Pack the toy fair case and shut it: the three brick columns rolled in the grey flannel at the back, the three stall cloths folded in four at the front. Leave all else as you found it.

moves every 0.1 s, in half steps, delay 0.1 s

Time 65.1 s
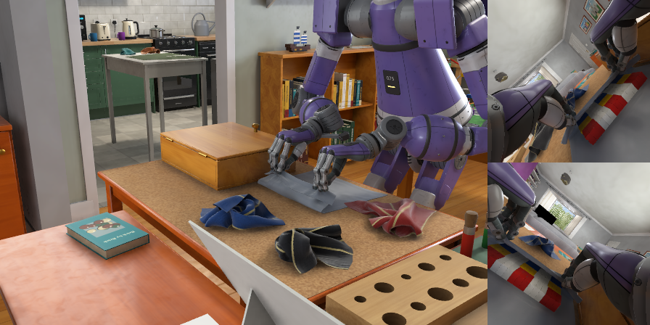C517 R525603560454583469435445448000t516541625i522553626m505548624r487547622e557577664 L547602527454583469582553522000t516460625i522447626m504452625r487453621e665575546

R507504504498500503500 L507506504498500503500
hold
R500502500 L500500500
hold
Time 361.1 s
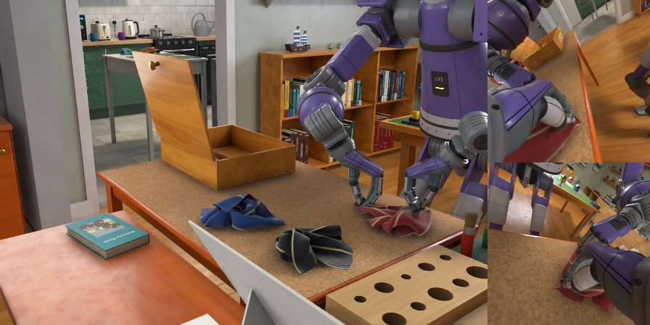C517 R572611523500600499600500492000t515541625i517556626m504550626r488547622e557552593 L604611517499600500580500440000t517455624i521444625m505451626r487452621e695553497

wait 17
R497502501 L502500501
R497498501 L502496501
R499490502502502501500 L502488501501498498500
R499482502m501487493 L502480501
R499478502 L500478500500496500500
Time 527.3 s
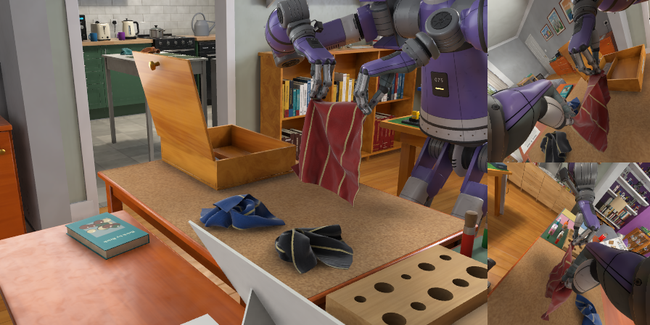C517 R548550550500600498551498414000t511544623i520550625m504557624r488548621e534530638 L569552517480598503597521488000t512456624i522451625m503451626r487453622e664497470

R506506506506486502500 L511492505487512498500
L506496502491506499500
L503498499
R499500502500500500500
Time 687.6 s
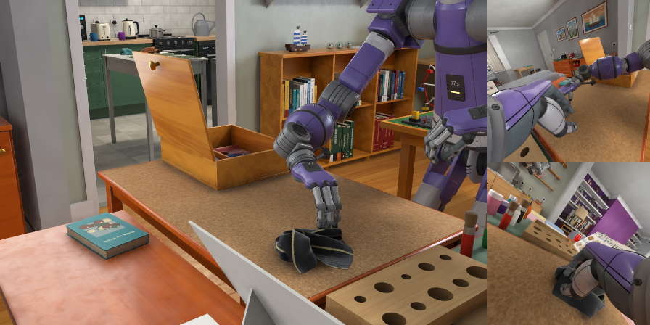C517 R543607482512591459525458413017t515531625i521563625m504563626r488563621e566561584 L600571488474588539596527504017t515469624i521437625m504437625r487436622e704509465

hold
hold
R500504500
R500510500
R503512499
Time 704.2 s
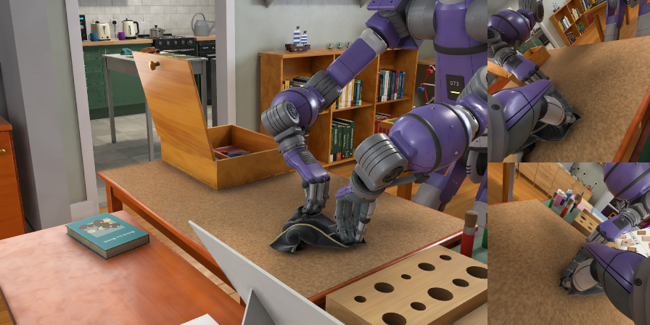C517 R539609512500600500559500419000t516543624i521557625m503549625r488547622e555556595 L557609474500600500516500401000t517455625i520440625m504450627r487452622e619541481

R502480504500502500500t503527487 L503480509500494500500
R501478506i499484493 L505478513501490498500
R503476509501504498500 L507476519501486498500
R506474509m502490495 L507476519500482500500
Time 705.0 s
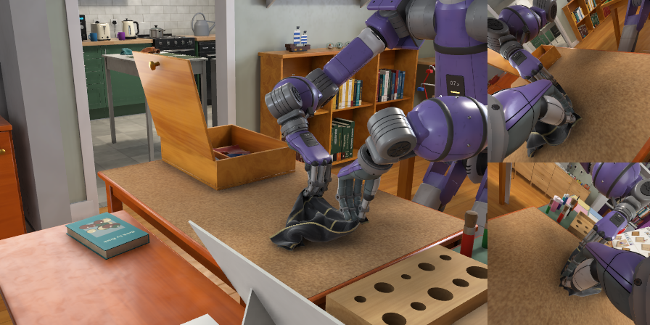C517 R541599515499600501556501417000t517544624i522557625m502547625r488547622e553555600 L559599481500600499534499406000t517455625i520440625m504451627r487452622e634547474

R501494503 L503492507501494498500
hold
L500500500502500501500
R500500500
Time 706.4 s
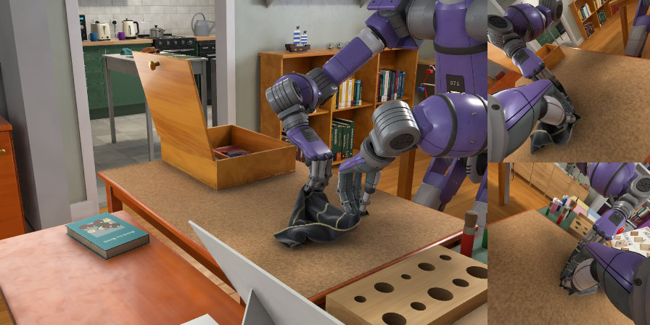C517 R541596516500600501556501417000t517544624i522557625m502547625r488547622e552554601 L560597482501600500538500408000t517455625i520440625m504451627r487452622e637547473

R504458515498500499500 L508458517500494500500
R503454517 L509454518500494500500
R505454518 L509454518500494500500
R506454516 L509454518500494500500
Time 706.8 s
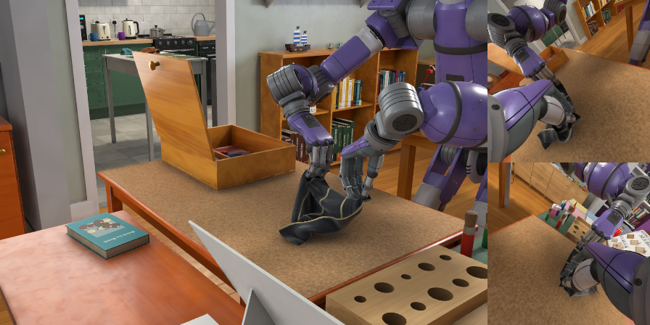C517 R542588519500600500556500417000t517544624i522557625m502547625r488547622e550553605 L561588486500600500542500409000t517454625i520440625m504451627r487452622e640546471

R504454515500500500500 L509454518500492500500e516486484
R506454516 L509452518500492500500
R505454518 L509454518500494500500
R507454519 L511454522502494501500
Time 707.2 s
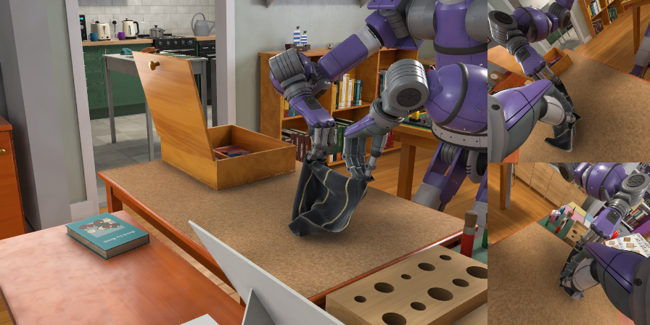C517 R543578522500600500556500417000t517544624i522557625m502547625r488547622e548550608 L563578489500600499547499412000t517454625i520440625m504451627r487452622e643543468

R510456521498500499500 L513458523500494500500
R512460525 L515460525500494500500
R514462526 L515460527500494500500
R514462526 L517460528501494498500
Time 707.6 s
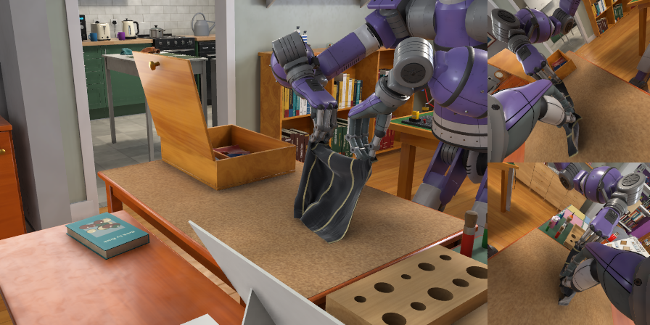C517 R545569527500600499556499417000t517544624i522557625m502547625r488547622e547548612 L566570494500600499551499414000t518454625i520440625m504451627r487452622e645542467

R514460526 L517460528501494498500
R514462526 L515462527502494501500
R514462526 L517462528
R517462528 L518464531500496500500
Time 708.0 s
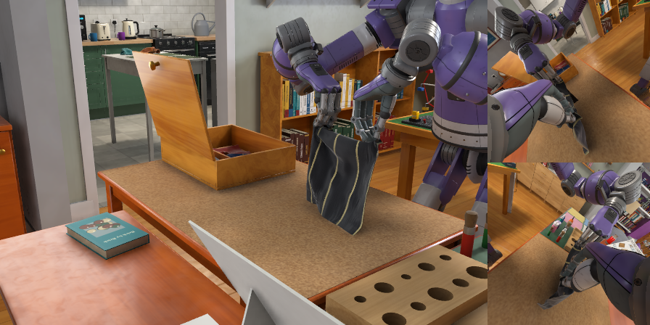C517 R548561532500600499556499417000t517544624i522557625m502547625r488547622e545546615 L569561500500600500554500416000t518454625i520440625m504451627r487452622e646540465

R518466531 L519466532
R521472533 L521472533
R522474535 L524474536
R524476536 L524476536
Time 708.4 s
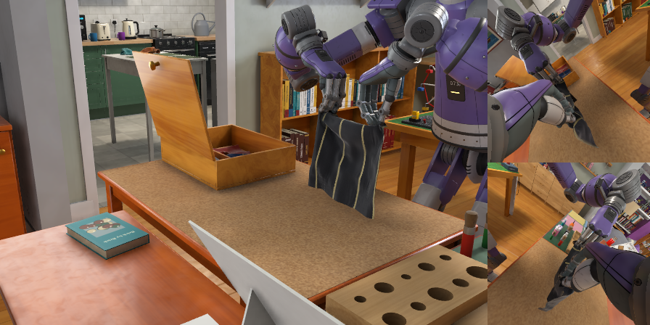C517 R552554539500600499556499417000t517544624i522557625m502547625r488547622e545544620 L574555507500600499555499417000t518454625i520440625m504451627r487452622e647539465

R524476536 L524476536
R520480531 L521480529
R514486522 L515486520
R508494510 L508492510
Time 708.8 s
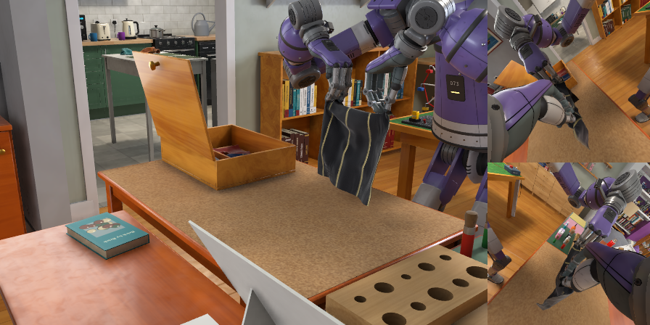C517 R557550546500600499556499417000t517544624i522557625m502547625r488547622e545543625 L578550514500600499555499417000t518454625i520440625m504451627r487452622e646538464

hold
R500500500
hold
hold
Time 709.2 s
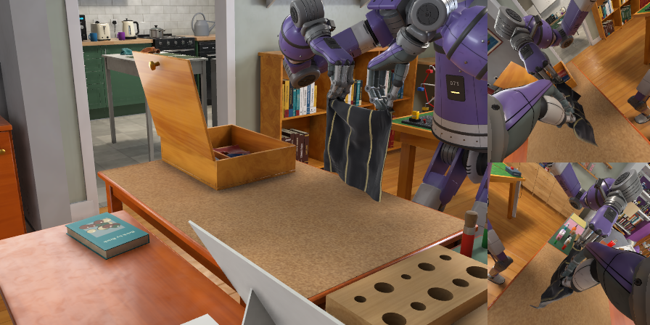C517 R557549547500600499556499417000t517544624i522557625m502547625r488547622e545543625 L579550515500600499555499417000t518454625i520440625m504451627r487452622e646538464

L499500502500498500500
hold
hold
hold
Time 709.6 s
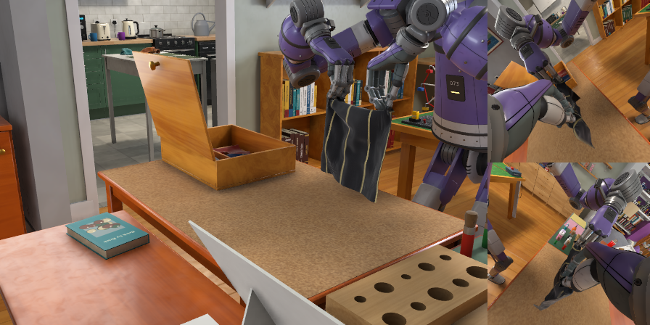C517 R557549547500600500556499417000t517544624i522557625m502547625r488547622e545543625 L579550515500600499556500417000t518454625i520440625m504451627r487452622e646538464

hold
hold
hold
hold
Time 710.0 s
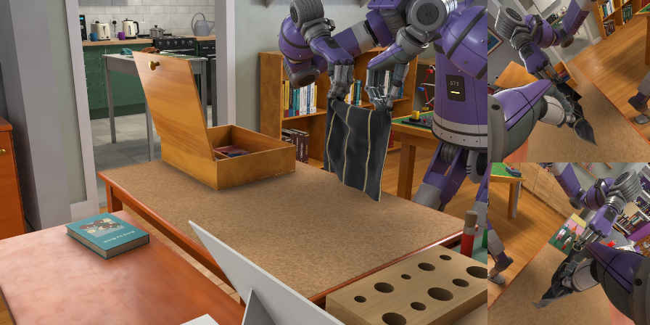C517 R557549547500600500556499417000t517544624i522557625m502547625r488547622e545543625 L579550515500600499556500417000t518454625i520440625m504451627r487452622e646538464

hold
hold
hold
hold
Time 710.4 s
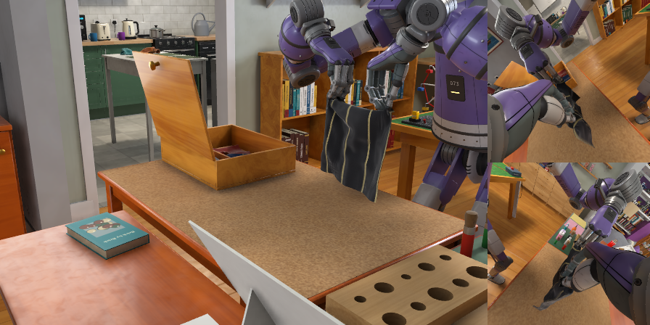C517 R557549547500600499556499417000t517544624i522557625m502547625r488547622e545543625 L579550515500600499556500417000t518454625i520440625m504451627r487452622e646538464

hold
hold
hold
R502508501 L503508499
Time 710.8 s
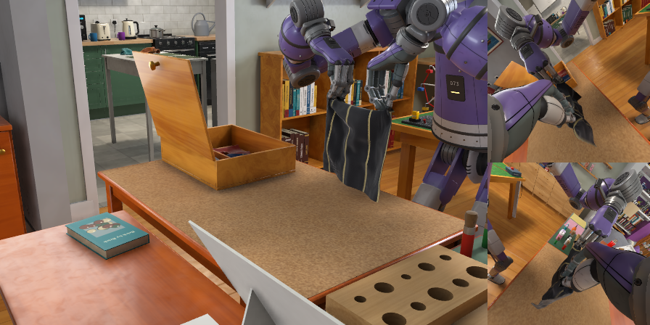C517 R557549547500600500556499417000t517544624i522557625m502547625r488547622e545543625 L579550515500600499556500417000t518454625i520440625m504451627r487452622e646538464

R502518501 L504518501
R503530502502498501500 L504528501
R502536501 L504536501
R500538500 L501538498502502501500
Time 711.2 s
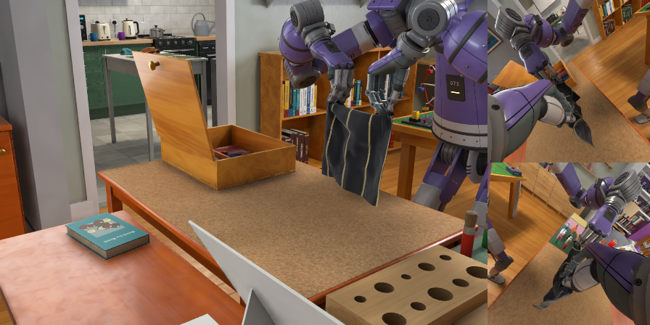C517 R558554547500600500556500417000t517544624i522557625m502547625r488547622e546545627 L579554515500600499556499417000t518454625i520440625m504451627r487452622e649540465

R495538497 L496538495
R488534492 L490534490
R482532490 L483532489
R478530485499500502500 L478530485
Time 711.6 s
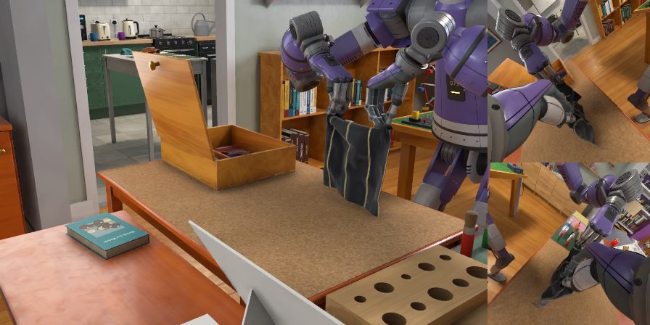C517 R556561546500600500556500417000t517544624i522557625m502547625r488547622e548548628 L578561514500600500555500417000t518454625i520440625m504451627r487452622e651543466

R475528483 L475528483
R474524482 L474524482
R473522482 L472524484
R472522481 L471524483
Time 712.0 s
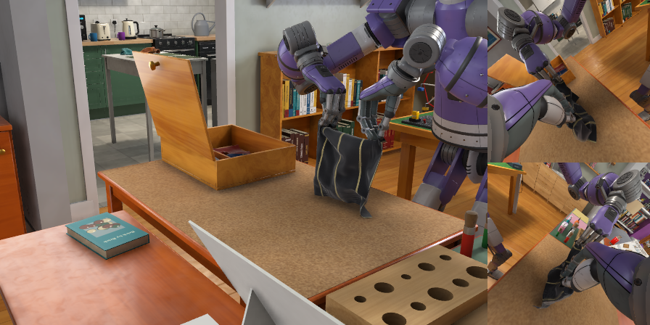C517 R551567543500600500556500417000t517544624i522557625m502547625r488547622e548549625 L573567510500600500555500417000t518454625i520440625m504451627r487452622e649545467

R470522480 L470522480
R470522480 L470520480
R470522480 L472520481
R472520481 L472522481
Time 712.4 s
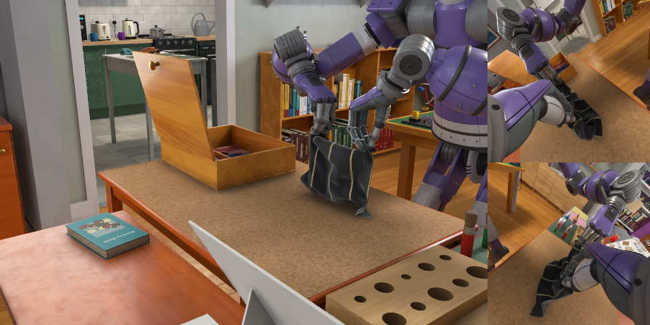C517 R545571538500600500556500417000t517544624i522557625m502547625r488547622e548550621 L567572506500600500555500417000t518454625i520440625m504451627r487452622e645546469

R472520481 L472522481
R470520480 L470522480
R470520480 L470520480
R470520480 L470520480
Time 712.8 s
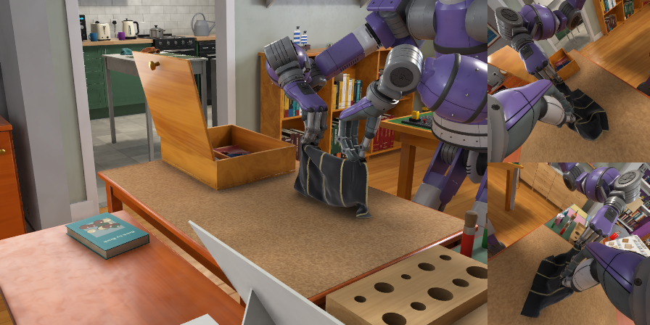C517 R539576534500600500556500417000t517544624i522557625m502547625r488547622e548550617 L561576502500600500555500417000t518454625i520440625m504451627r487452622e641546471

R470520480 L472518481
R470520480 L470518480
R470520480 L470520480
R470518480 L469520481
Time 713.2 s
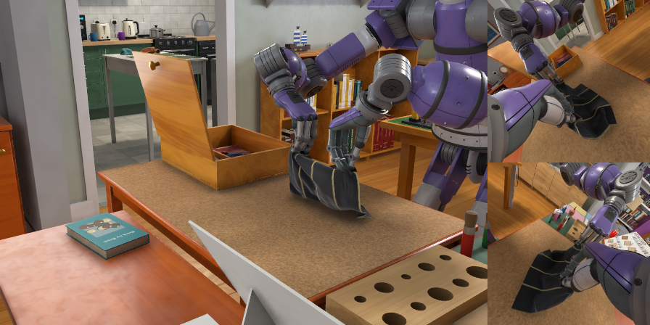C517 R533580530500600500556500417000t517544624i522557625m502547625r488547622e547549611 L555580498500600500555500417000t518454625i520440625m504451627r487452622e636546473

R470518480 L470520480
R470520480 L470518480
R472518481 L470518480
R477516484 L475516483
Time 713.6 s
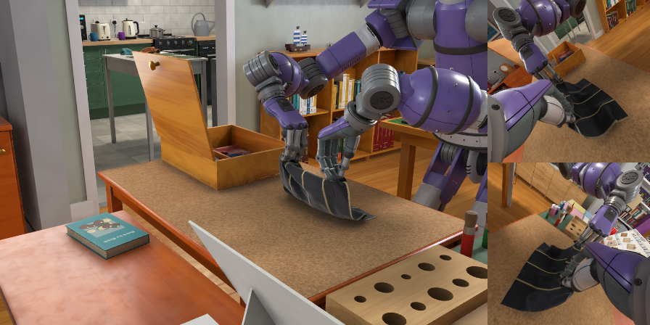C517 R527584526500600500556500417000t517544624i522557625m502547625r488547622e547548605 L549584494500600500555501417000t518454625i520440625m504451627r487452622e631545475

R483510489 L483512489
R490504493 L492506494
hold
hold
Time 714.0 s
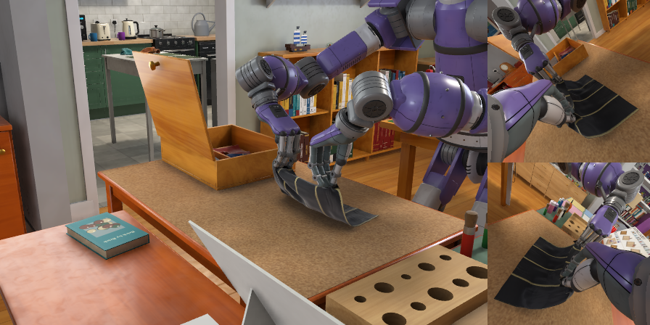C517 R523586524499600500556500417000t517544624i522557625m502547625r488547622e547547602 L545586492500600500555500417000t518454625i520440625m504451627r487452622e628545476

hold
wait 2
R505504503 L505502503500498500500
R509506508500498500500 L510504510
R514508515501496498500 L520506516501496498500
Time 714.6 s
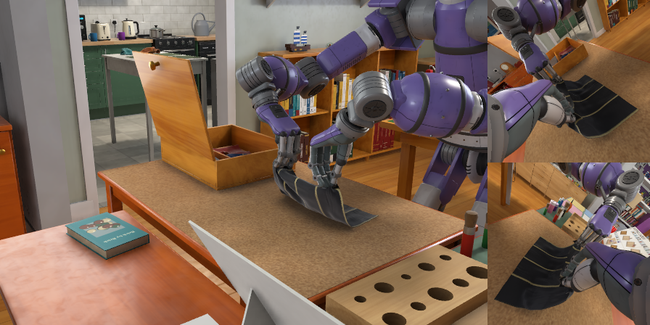C517 R524587525499600500557500418000t517544624i522557625m502547625r488547622e547548604 L546587493500600500556500417000t518454625i520440625m504451627r487452622e630546476

R518508517501496498500 L524506521501494498500
R521512519500496500500 L527510521500494500500
R521512519500494500500 L526512522500494500500
R521514519498494499500 L526514522500494500500
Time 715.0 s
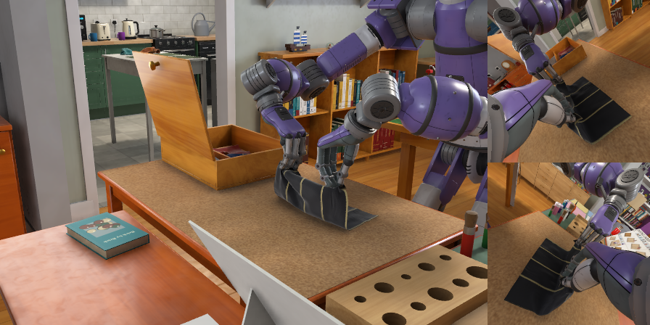C517 R528589528500600500559500420000t517544624i522557625m502547625r488547622e548550608 L552588497500600500560500420000t518454625i520440625m504451627r487452622e636549475

R519516518499496497500 L524516521503494499500e531510494
R518520517499496497500 L523518520
R518520517497494498500 L523518520503496502500
R518520517497494498500 L523520520503496502500
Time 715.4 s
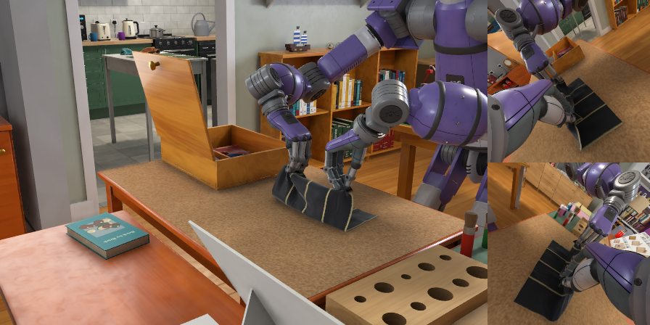C517 R532592532501600499562498422000t517544624i522557625m502547625r488547622e550553612 L556592501499600502562502422000t518454625i520440625m504451627r487452622e642552474

R517520518 L521520519503496502500
R516520516498496496500 L521522519503494502500
R516524516498494496500 L522524517503494502500
R513524513495494497500 L522524517503496502500
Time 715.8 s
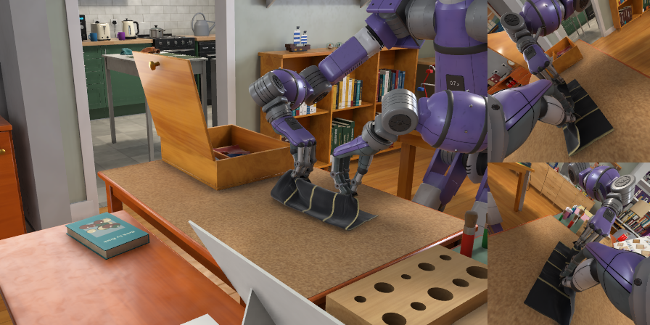C517 R536597535503600497565496424000t517544624i522557625m502547625r488547622e552555616 L561596505498600504565504424000t518454624i520440625m504451627r487452622e648555475

R513526513495496497500 L519524518504496505500
R513524513497496498500 L518524517504496505500
R514526515498496496500 L519526515503496502500
R513528513 L517528514503496502500
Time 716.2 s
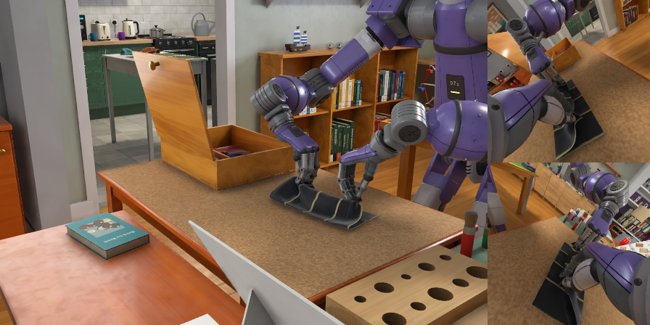C517 R539602538505600494567492426000t517544624i522558625m502547625r488547622e554558618 L565601509495600506567508426000t518454624i520440625m504451627r487452622e654558476

R510530514497498498500 L515530513503498502500
R508524510 L510526510
R507518507498500499500 L508518506502500501500
R505510503 L505510503
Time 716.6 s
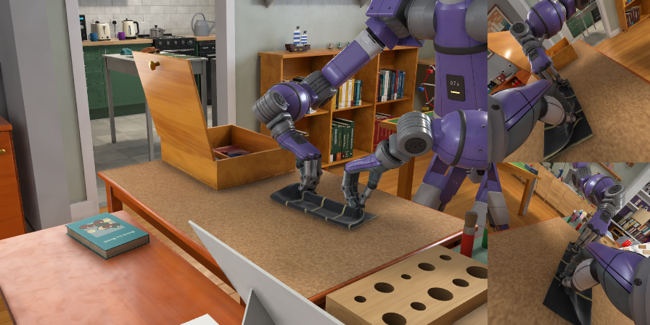C517 R540607540507600493568490427000t517544624i522558625m502547625r488547622e556560621 L567607511493599508568510427000t518454624i520440625m504451627r487452622e657560478

R502504501
hold
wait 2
R500502500 L498502499
R501504498 L497504501
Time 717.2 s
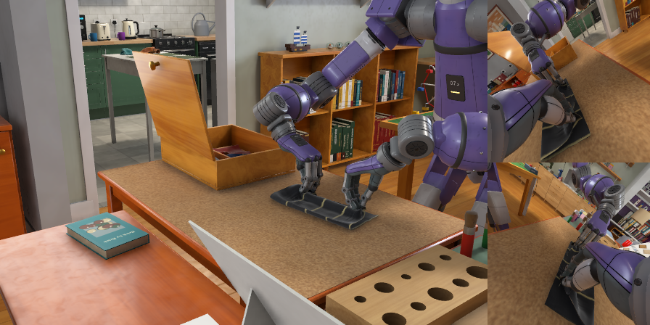C517 R541607540507600493567490427000t517544624i522558625m502547625r488547622e557560621 L567607511493599508568510427000t518454624i520440625m504451627r487452622e657560478

R501506498498500499500 L499508502
R503508499 L499508502
R503508499 L499510502499500502500
R501508498 L499508502
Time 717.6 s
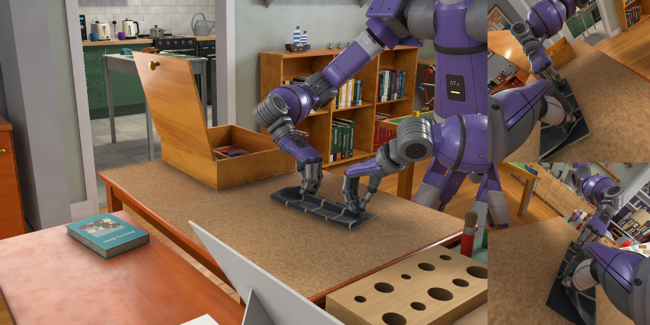C517 R541609540507599492567489427000t517544624i522558625m502547625r488547622e557560621 L567609511493599508568510427000t518454624i520440625m504451626r487452622e657561478

R501508498 L499508502
R501506498 L499506502
hold
hold
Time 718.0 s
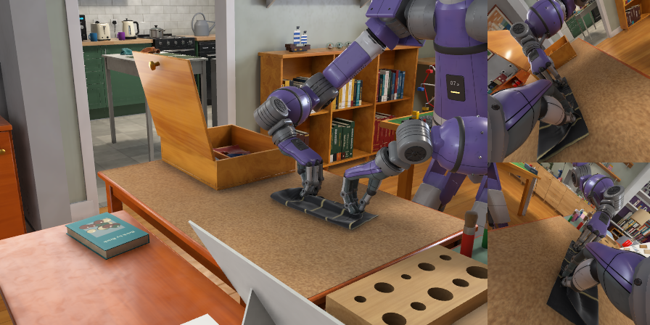C517 R541610540507599492567489427000t517544624i522558625m502547625r488547622e557561620 L567610512493599507568510427000t518454624i520440625m504451626r487452622e657561479

hold
Rt501523489i498486494m502495497r499502500 L501500498t500477489i500512495m500508495r500498500
R498502503t500506496i498496498m501505500r499510501 L502500497t499494496i500504498m500496498r500492500
R495500504t499487500i499508499m500517501r498518500 L503500495t498515500i501494500m500485500r499479502
R495500504t498479501i499512500m500518501r500519500 L505500496t497523500i500490500m501481499r500484500
R495500504t498477501i500513500m501516499 L505500496t497525501i500489501m501481500r501491499
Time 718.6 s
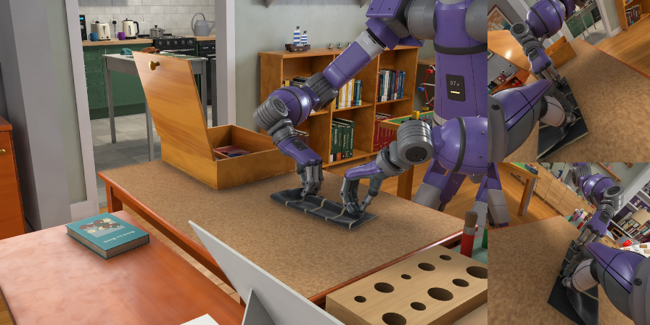C517 R541610540507599492567489427003t516540623i521561625m503557625r486559622e557560620 L567610511493599507568510427003t517459624i521438625m504443626r487439623e658561479

R497500505t499487501i500507501m501510500r501508500 L505500496t499514500i500494500m500490499r501494498
R497500505t500496500 L503500495t500504500i500499500m500497500
R497500505i500499500 L503500495r500496500
R495500504t500501500 L505502496
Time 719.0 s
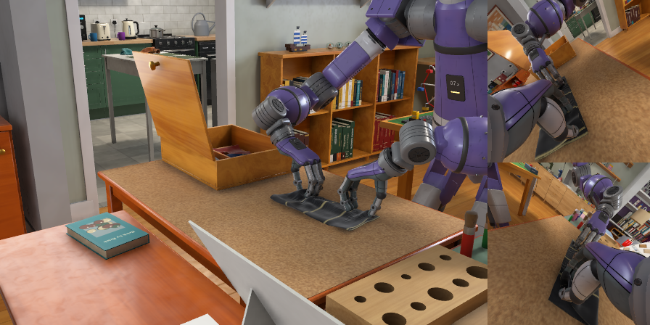C517 R540610541507599492567489427033t515523624i521571626m504570625r487570622e557560621 L568610510493599507568510427032t515477624i521430625m504429625r488430621e659561478

R496502502t500501500 L505502496
R496502502 L505502496
R498502503 L503502495
R497502505 L505502496
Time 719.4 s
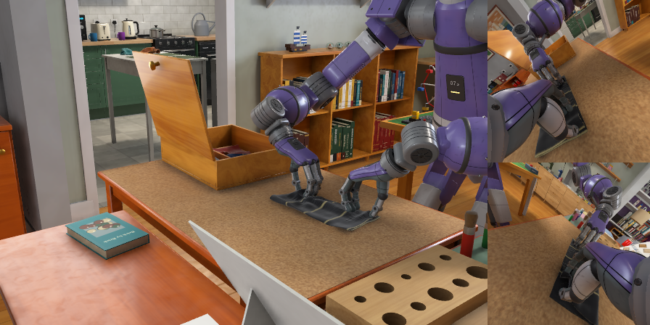C517 R539610542507599492567489427031t515524624i521570625m504570625r487571622e557560621 L569610509493599507568510427031t515476624i521430625m504430625r488430621e660561478

R497502505 L505502496
L504504498
R499502502
L501502498
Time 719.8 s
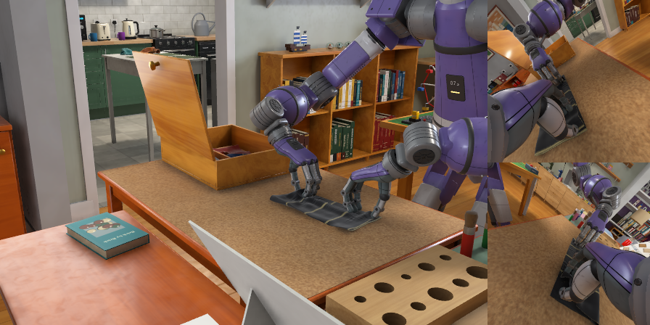C517 R539611543507599492567489427030t515525624i521570625m504570625r487571622e557560622 L570610509493599507568510427029t515475624i521430625m504430625r488430621e660561478

hold
Rt500498500 Lt500503500
Lt500503501
Rt500497501 Lt500504501
R500498500498500499500
R497494501496500495500 Lt500505501
R496488502494500494500
R496482502491500492500
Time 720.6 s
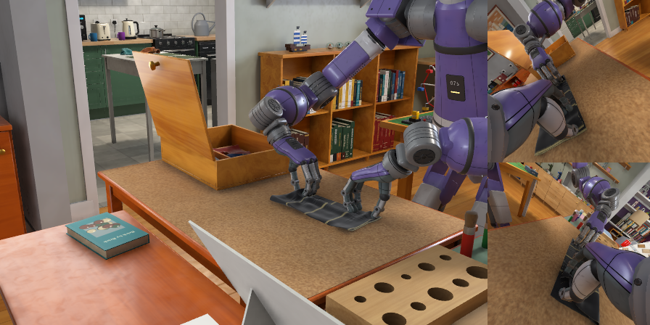C517 R538609543510599490567486427032t515523625i521570625m504570625r487571622e557560622 L570610509493599507568510427030t515475624i521430625m504430625r488430621e660561478

R500482500491500492500t500501500
R506484494493500493500 Lt500504500
R511490488495500497500
R516494484 Lt500504500
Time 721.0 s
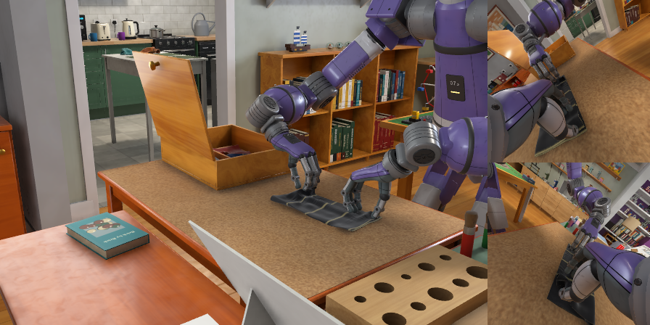C517 R539606542514598485566479428032t515523625i521570625m504570625r487571622e557560622 L570610509493599507568510427031t515477624i521430625m504430625r488430621e660561478

R516500484
R515504486
R512510489 Lt500503501
R507512493
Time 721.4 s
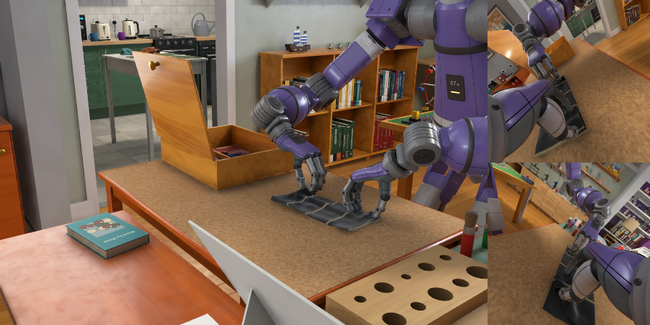C517 R542607539514598484566479428031t515523625i521570625m504570625r487571622e558561621 L570610509493599507568510427032t515477624i521430625m504430625r488430621e660561478

R502514497
R501514498
R500512500 Lt500502500
R500508500
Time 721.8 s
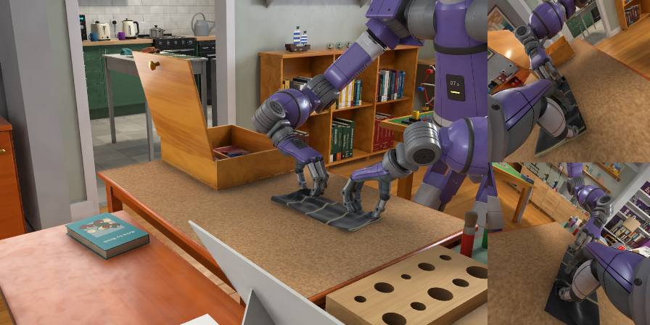C517 R543609538514598484566479428031t515523625i521570625m504570625r487571622e559562620 L570610509493599507568510427032t515477625i521430625m504430625r488430621e660561478

R500506500
Rt500500499
hold
hold
Lt500501500
hold
hold
Lt500501501
Rt500500501
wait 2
